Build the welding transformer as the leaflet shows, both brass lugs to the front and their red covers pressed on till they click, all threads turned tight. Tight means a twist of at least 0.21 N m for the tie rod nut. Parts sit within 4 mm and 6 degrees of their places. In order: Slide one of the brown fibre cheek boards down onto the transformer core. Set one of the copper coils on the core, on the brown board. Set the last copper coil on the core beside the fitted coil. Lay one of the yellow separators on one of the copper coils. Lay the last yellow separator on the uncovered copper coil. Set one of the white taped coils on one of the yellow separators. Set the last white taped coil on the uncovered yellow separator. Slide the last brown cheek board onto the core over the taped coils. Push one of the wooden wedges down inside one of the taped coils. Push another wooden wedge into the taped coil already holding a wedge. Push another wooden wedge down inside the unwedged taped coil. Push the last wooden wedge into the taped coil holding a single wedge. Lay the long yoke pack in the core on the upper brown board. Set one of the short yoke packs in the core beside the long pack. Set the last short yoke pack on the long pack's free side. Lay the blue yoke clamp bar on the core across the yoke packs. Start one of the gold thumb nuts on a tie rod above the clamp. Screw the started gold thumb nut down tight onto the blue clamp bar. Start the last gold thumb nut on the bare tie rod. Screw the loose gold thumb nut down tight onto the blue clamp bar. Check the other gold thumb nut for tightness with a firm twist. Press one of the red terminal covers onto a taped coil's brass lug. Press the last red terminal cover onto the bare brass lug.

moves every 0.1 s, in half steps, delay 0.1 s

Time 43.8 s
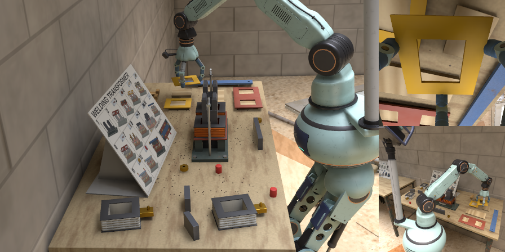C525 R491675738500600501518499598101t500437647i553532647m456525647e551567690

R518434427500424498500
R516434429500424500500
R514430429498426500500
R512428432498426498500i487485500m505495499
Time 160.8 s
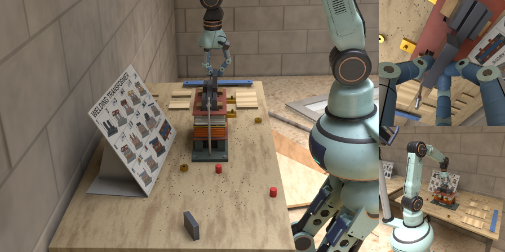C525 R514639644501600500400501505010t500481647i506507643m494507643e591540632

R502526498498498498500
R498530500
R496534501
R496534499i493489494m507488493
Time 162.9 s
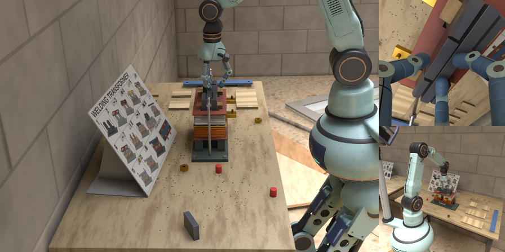C525 R514648643501600499400501505037t500474647i525513647m477513647e587542633

R500482500i499500500
R500482500i495498499m503499499
Rm506498498
R500498500i496498499
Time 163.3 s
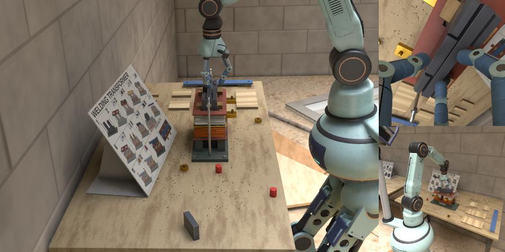C525 R514644643501600499400501505041t500474647i525514648m473515648e588541633

Rm504498499
Rm502499499
R499492490t500494500i505503500m495503500
R494476473
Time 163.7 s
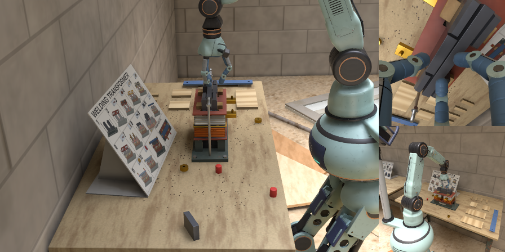C525 R514644643501600499400501505035t500474647i522512647m478513647e589541632

R490468443500494500500m495503500
R485472409500486500500
R482480387500476500500
R481488379498466500500
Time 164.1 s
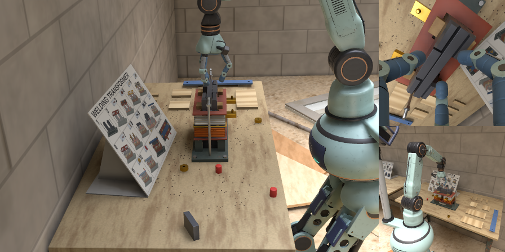C525 R511638628501600500400501497047t500469647i527515647m472516647e589541628

R481500379498460500500
R483512379498458500500
R483524379498456500500
R485536381500454500500
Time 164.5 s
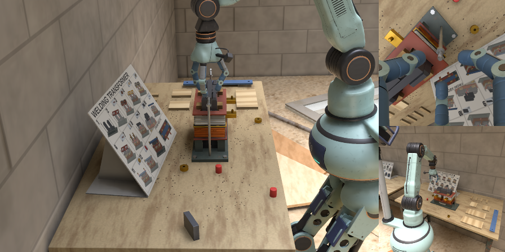C525 R508639602501600500405501468047t500468647i528515647m472516647e583544621

R486546385500454502500
R486554387498456502500
R487556391498456500500
R485558393498456500500
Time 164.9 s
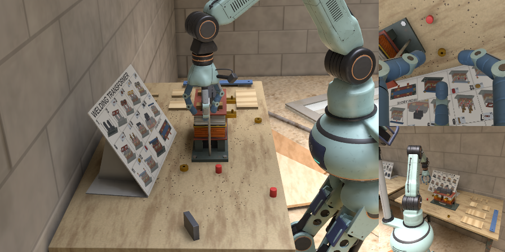C525 R505649577501600501422501438047t500468647i528515647m472516647e573551610

R485558391498456500500
R485556391498456500500
R485554391498456502500
R485552391498456502500
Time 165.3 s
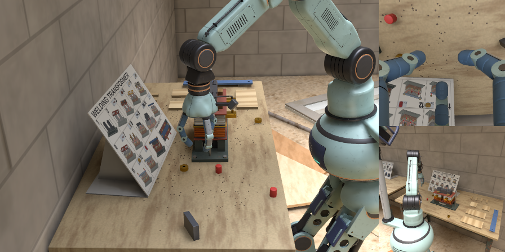C525 R501661553501600501447502415048t500468647i528515647m472516647e564564596

R484552389498456500500
R482552387498460500500
R481550394498468502500
R484548399498476502500
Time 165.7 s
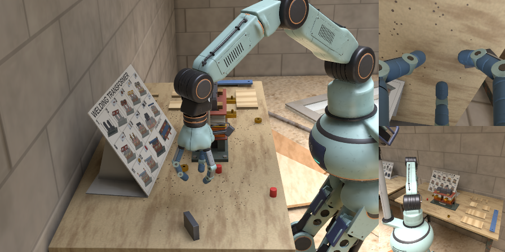C525 R498672528501600501475501403048t500468647i528515647m472516647e558582580

R486546419498486500500
R491540449498494500500
R494526475
R497512492
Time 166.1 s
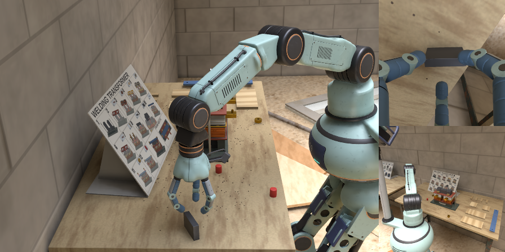C525 R496681513500600501484501401048t500468647i528515647m472516647e555598571

hold
hold
hold
hold
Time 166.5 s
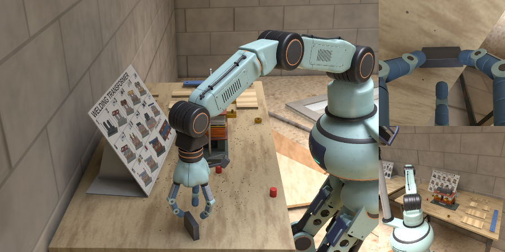C525 R495682513500600500484500401048t500468647i528515647m472516647e555598571

R496516501500498500500
R494532501498496500500
R496538501498496500500
R500534502
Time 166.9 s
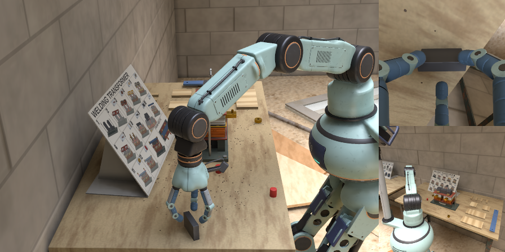C525 R494687513500600500486500401048t500468647i528515647m472516647e554601571

R500520500
hold
R500500500
hold
Rt500507500i494497500m506497500
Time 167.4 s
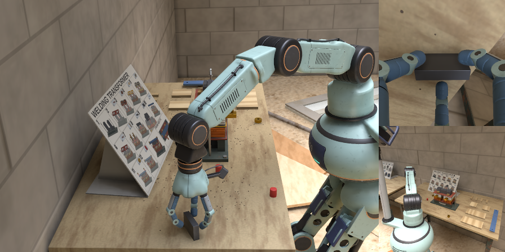C525 R495690513500600499487499401048t500468647i528515647m472516647e554602571

Rt500513500i488494500m511494500
Rt500513500i488494500m511494500
Rt500513499i488493499m511493499
Rt500504498i495497497m505497498
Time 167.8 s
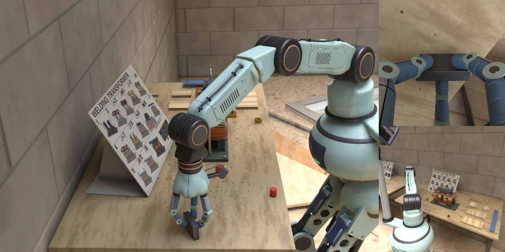C525 R495690513500600499487499401023t500482647i517509647m482510647e554602571

Rt500507496i491495494m509495495
Rt500510495i487493492m514492492
Rt500510495m515491492
Ri490497496
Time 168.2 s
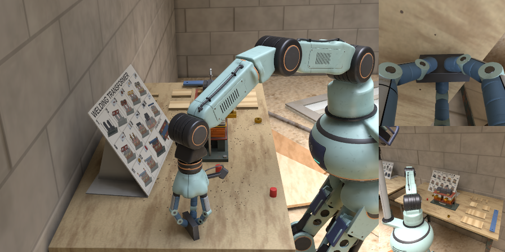C525 R495690513500600499487499401013t500486645i510502643m483510646e554602571

Rt500507497i493501498m515490491
Ri493503498
Rt500505498m516489491
Ri493504498
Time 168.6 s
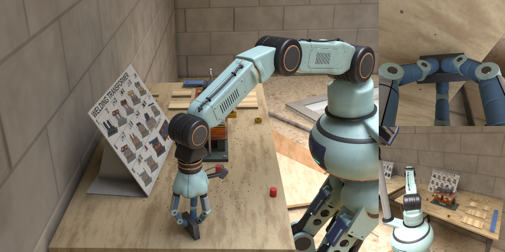C525 R495690513500600499487499401012t500487644i510502643m483511646e554602571

R500496500
R501480504
R500458514i492505498m515487490
R502440544t500507497i490504497m517486489
R504434574500502500500t500508495i488503495m519485487
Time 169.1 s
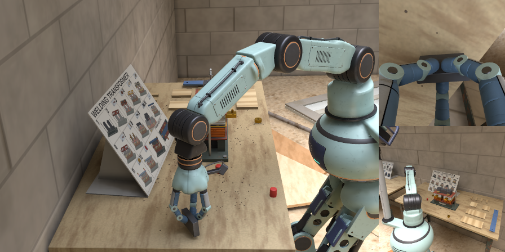C525 R495685515500600499487499401013t500487644i510503643m483510647e555594574

R505434592500504500500t500510495i486502494m522484485
R506440602502506500500m521485486
R507444606502510500500t499509496m520485487
R505444606500514500500t499508496i487503495
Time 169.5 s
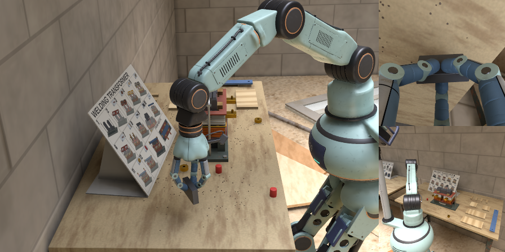C525 R496671536500600499483499401011t500489644i509502643m482510647e559573588

R505444606500514500500t499508496i487504495
R505444606502514498500
R503442605502514498500
R503442605502514500500t500509495i488495492m522488488
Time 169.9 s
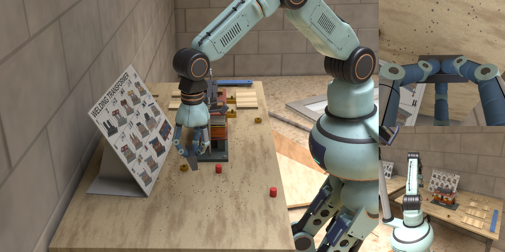C525 R497660559500600499473499404011t500489644i508503643m481510647e565560603

R505442604502514500500
R505442604502514500500
R507444606500514500500t500508495i489498494
R509448608500512500500
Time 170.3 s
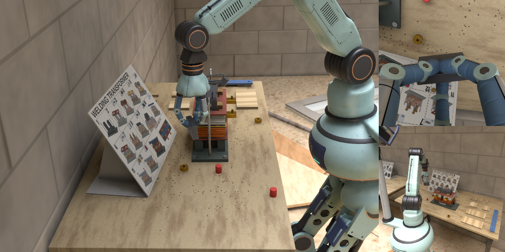C525 R498648582499600499463499407010t500489644i508500642m483511647e573550615

R512454609502512500500
R514458611502514500500i489500494m519485487
R518464611502514500500
R520468612502514500500
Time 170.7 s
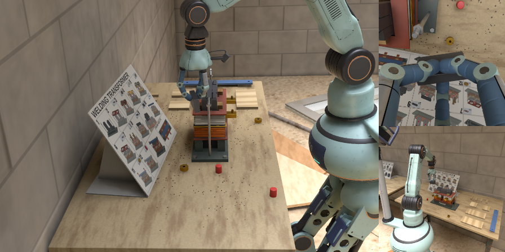C525 R501638606499600499453499412010t500489643i508500642m483511647e581544624

R520474614502512500500i489501495
R522482614502510500500
R523490608
R522500596502504500500
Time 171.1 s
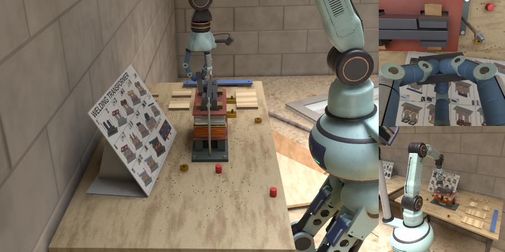C525 R505634628499600499447499415010t500489643i508500642m483510647e586542629

R516514566
R509524537i488502495m519484487
R504516516
R501504504
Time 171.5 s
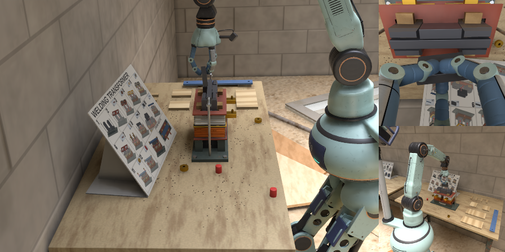C525 R508637644499600499445499416010t500489643i507500642m482510647e588541633

hold
hold
R497508496496504501500i489503495
R493520495492510501500
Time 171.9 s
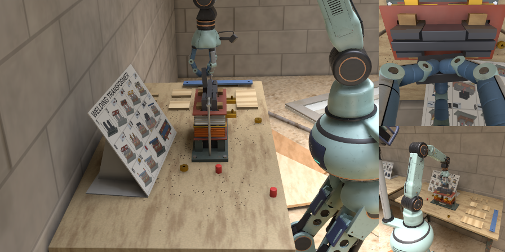C525 R508638644499600499445499417010t500489643i507500642m482510647e587542633

R495528497492508501500
R500530500
R504534499
R506534499
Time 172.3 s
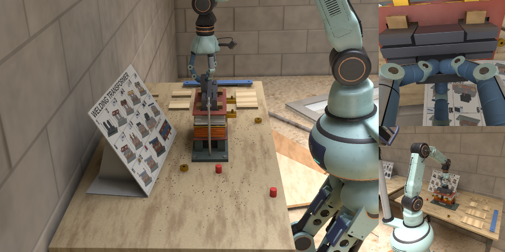C525 R508644643499600495441495419010t500489643i507500642m482509647e584543634

R504520499
Ri489504496m520484487
hold
hold
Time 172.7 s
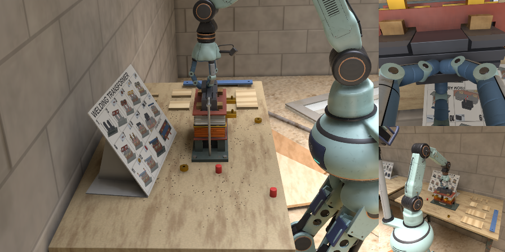C525 R508648643499600495441495419010t500490643i507500642m482509647e583543634

R500500500t500504498i495501498m511491494
Rt500499500i500499500m501500500
Rt500498500i502501500m498501500
Rt500496500i504502500m497502499
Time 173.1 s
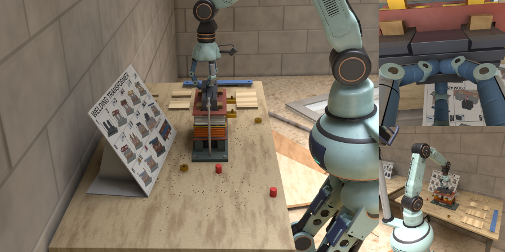C525 R508648643499600495441495419011t500489643i507500642m481510647e583543634

Rt500491501i509506501m496502499
Rt500490503i510508504m498502500
Rt500490503i509509504
Rt500490504i506507503
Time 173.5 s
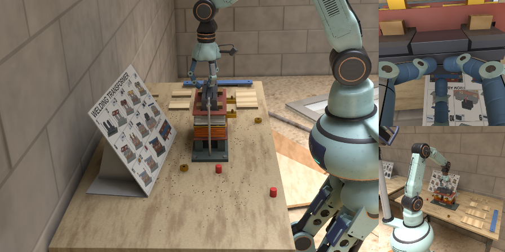C525 R508648643499600495441495419025t500482644i516506644m477512647e583543634

Rt500489504i504504502
Rt500489504
R500500502t500489504
R500496502i501501500
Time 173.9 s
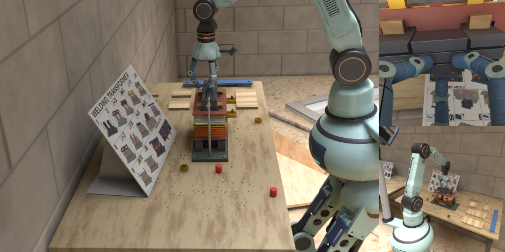C525 R508648643499600495441495419032t500477646i521512647m478513647e583543634

R500488500t500492503
R502482500t500495501
R502482500t500503499
R500490500t500506498
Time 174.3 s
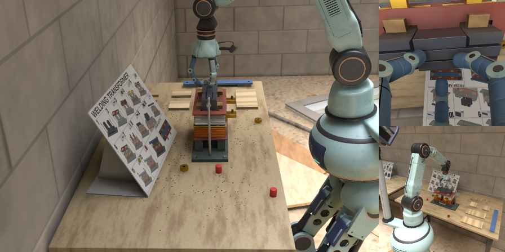C525 R508645643499600495441495419039t500468649i521512647m478513647e585543633

Rt500506498
hold
hold
Rt500501500
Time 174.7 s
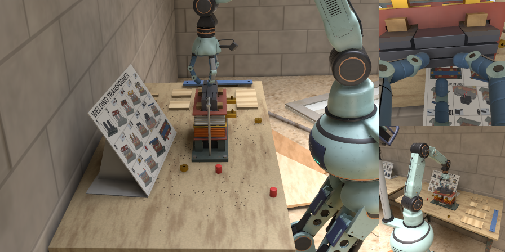C525 R508644643499600495441495419035t500474647i521512647m478513647e585542633

R501498504t500495500i506503500m495503500
R507488521t500482500i516509500m485509500
R514476542500502500500t500471500i525515500m475515500
R523474578500508500500t500473500i524514500m476514500
R531480607502516500500
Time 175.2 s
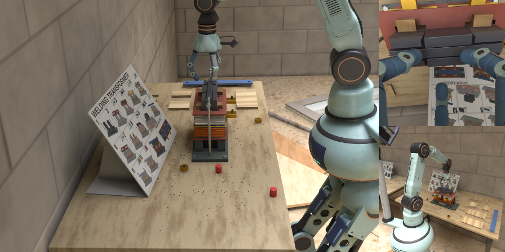C525 R510641649499600495440495420075t500453647i539522647m461522648e588541635

R537488620502534500500
R540496624502552500500
R540504624502568498500
R540512624502578498500
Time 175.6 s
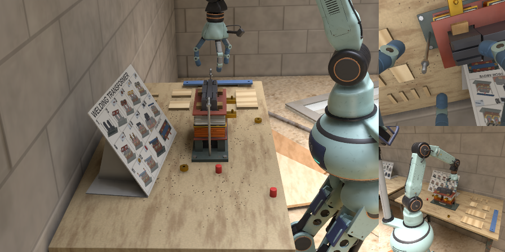C525 R517638672497600496423495436100t500442647i550529647m450529647e589541639

R541524621502582498500
R541534617502582498500
R541542617502584498500
R539550616502584498500
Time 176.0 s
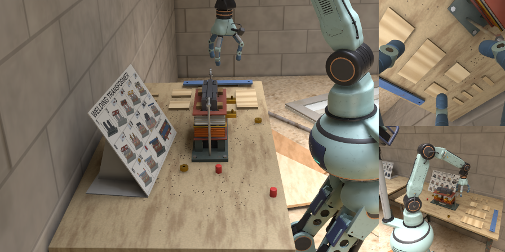C525 R527644702497600498400497499100t500442647i550529647m450529647e585545652

R538558612502584498500
R538560610502582498500
R538562610502582498500
R536562610502584498500
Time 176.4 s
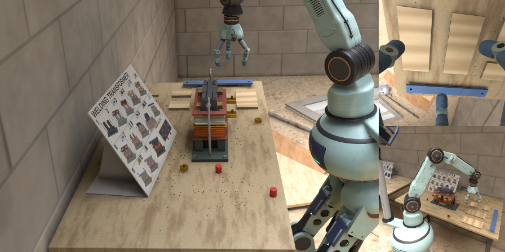C525 R535656726498600499418499557100t500442647i550529647m450529647e581553668

R536562612502584498500
R536560612500582498500
R534560610500578500500
R534562610502574500500
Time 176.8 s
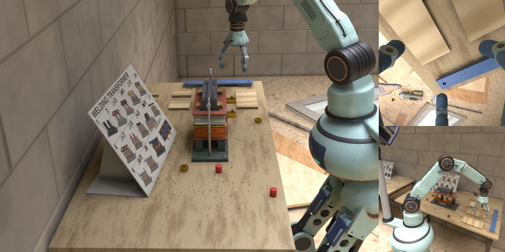C525 R542669750500600499467501594100t500442647i550529647m450529647e579566687

R533560606502558500500
R530558597502538500500
R520552572502520500500
R512540541
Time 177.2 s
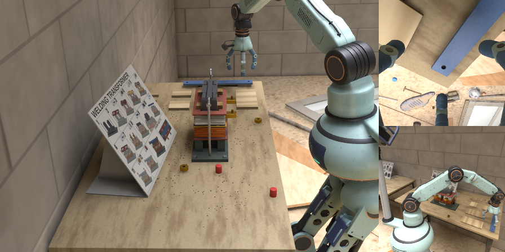C525 R549681772500600499504501600100t500442647i550529647m450529647e580583702

R504522516502502500500
R501508504
hold
hold
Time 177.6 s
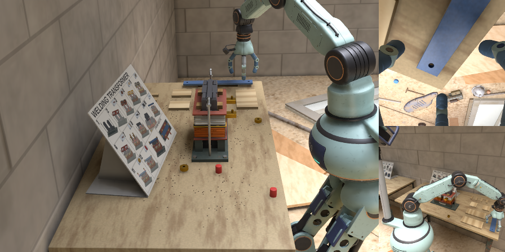C525 R550685776500600500506500600100t500442647i550529647m450529647e580586704

hold
R476506499
R450512501
R430518502
R417520502500498502500
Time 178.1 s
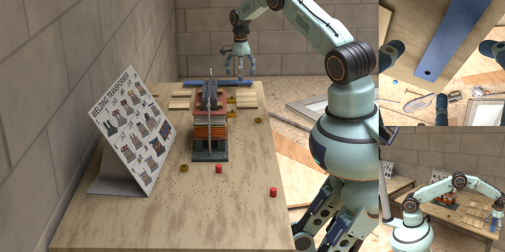C525 R545687776501600500506500600100t500442647i550529647m450529647e578589704

R417522500
R423524501
R444530502
R464534501
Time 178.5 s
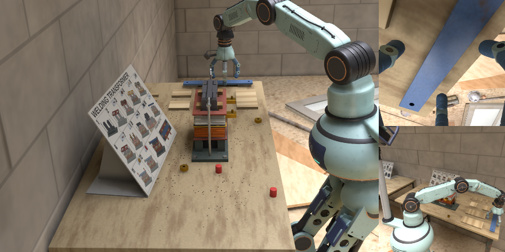C525 R526692776500600500505500600100t500442647i550529647m450529647e569606705

R484520500
R494508501
hold
hold
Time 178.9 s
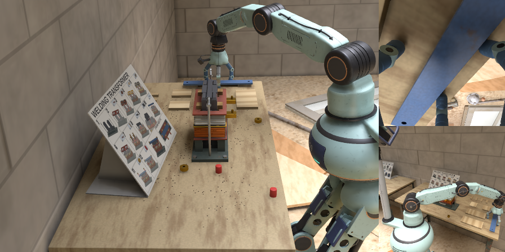C525 R523696776500600500505500600100t500442647i550529647m450529647e568610706

R502500502
R503500504
hold
hold
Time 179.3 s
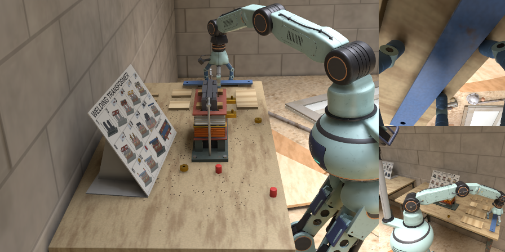C525 R523696777500600500505500600100t500442647i550529647m450529647e568610706

hold
Rt500513500i490494500m509495500
hold
Ri490494500m509495500
Rt500508500i490494500m510494500
Rt500511500i490494500m510494500
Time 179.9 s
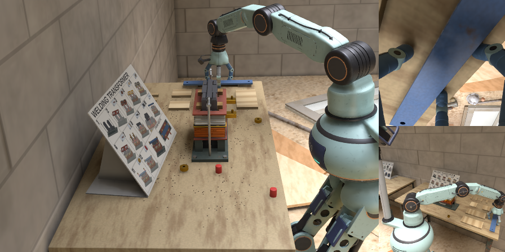C525 R523696777500600500505500600078t500454647i541523647m458524647e568610706

Rt500512500i489494500m510494500
Rt500513499i489493499m511493499
Rt500513499i489493499m511493499
Rt500504499i489492499m512493499
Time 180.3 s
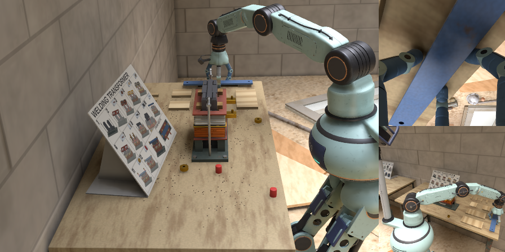C525 R523696777500600500505500600054t500467647i530519647m469519647e568610706

Rt500500499i490492499m511492499
Ri489491499m511491499
Rt500507499i496495498m504495498
Rt500516496i490491494m511492494
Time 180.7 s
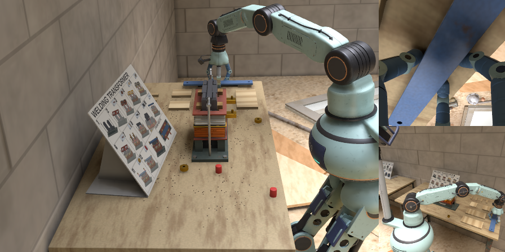C525 R523696777500600500505500600044t500464647i522516648m478515648e568610706

Rt500523493i482487489m518487489
Rt500524491i480485488m520486488
Rt500524491
Rt500519492i489488493m510487493
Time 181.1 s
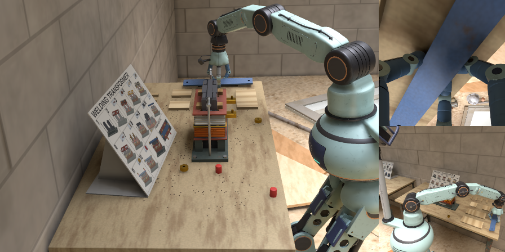C525 R523697777500600500505500600021t500473646i509511641m491512641e568611706

Rt500518493i493490496m507489496
hold
R500500498
R500500498
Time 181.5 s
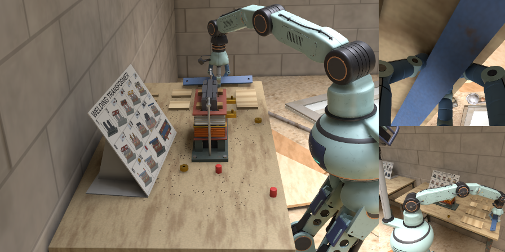C525 R523696777500600500505500600018t500475646i507511640m493511640e568611706

Rt500518493i493488495m507489495
hold
R500500500
hold
